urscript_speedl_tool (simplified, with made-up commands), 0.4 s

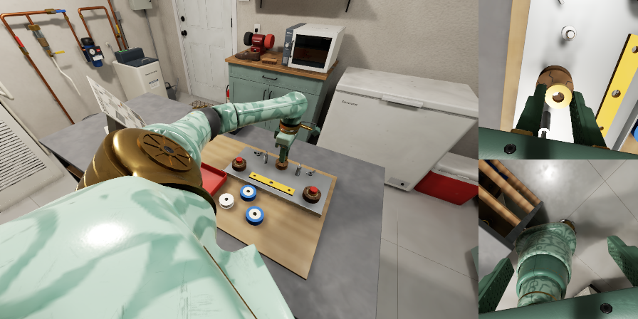R 368 412 -94, 0 100 0, 44 0 -90, 110. L 171 487 550, 1 100 0, -51 0 -86, 29. Base. Head 64 42. Camera 575, 0 68 74, 100 0 0

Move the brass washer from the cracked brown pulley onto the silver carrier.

right: speedl(in_tool([0.000, 0.000, 0.000, 0.00, 0.00, 0.00]), a=5)
right: rq_move(0)
left: speedl(in_tool([0.087, 0.088, 0.075, 0.00, 0.00, 0.00]), a=5)
left: rq_move(254)
set_base([0.000, 0.000, 0.000])
set_head([0.00, 0.00])
